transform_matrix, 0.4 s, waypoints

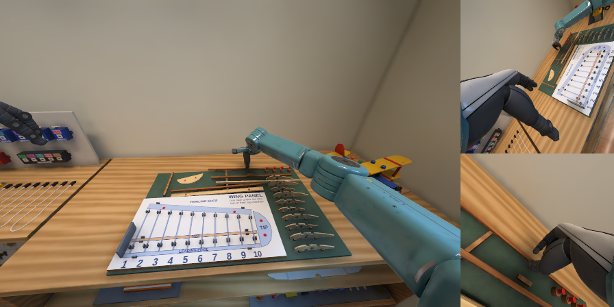R 733 -304 43, 0 0 -100, 96 -28 0, 10, tips 15 29 125, 15 64 125, 6 44 75. L 477 257 368, 0 0 -100, -76 65 0, 96, tips 15 12 123, 21 -106 124, 4 -106 125. Base. Head -19 32. Camera 175 -29 489, 81 -27 -52, -32 -95 0
right matrix: 0.278 0.961 0.002 0.733 0.961 -0.278 0.000 -0.304 0.000 0.002 -1.000 0.043; gripper: 0.010; thumb: 0.015 0.029 0.125; index: 0.015 0.064 0.125; middle: 0.006 0.044 0.075
left matrix: -0.647 -0.763 0.000 0.477 -0.763 0.647 0.000 0.257 0.000 0.000 -1.000 0.368; gripper: 0.096; thumb: 0.015 0.012 0.123; index: 0.021 -0.106 0.124; middle: 0.004 -0.106 0.125
base: 0.000 0.000 0.000
head: -0.328 0.551

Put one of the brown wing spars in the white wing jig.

right matrix: 0.287 0.958 0.001 0.733 0.958 -0.287 0.000 -0.305 0.000 0.001 -1.000 0.027; gripper: 0.000; thumb: 0.015 0.039 0.125; index: 0.016 0.054 0.126
left matrix: -0.647 -0.763 0.000 0.478 -0.763 0.647 0.000 0.257 0.000 0.001 -1.000 0.368
head: -0.326 0.551
